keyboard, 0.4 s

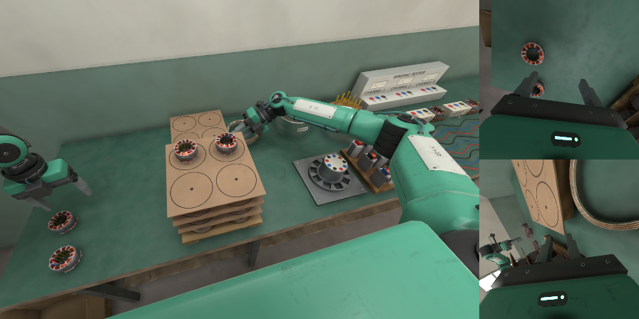R -15 528 561, -79 57 -22, 55 82 15, 28. L -476 480 261, 0 100 -1, 88 0 47, 86. Base. Head -16 50. Camera 609, 0 77 64, 100 0 0

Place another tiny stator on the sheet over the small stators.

L> a65 f44 s19 q2
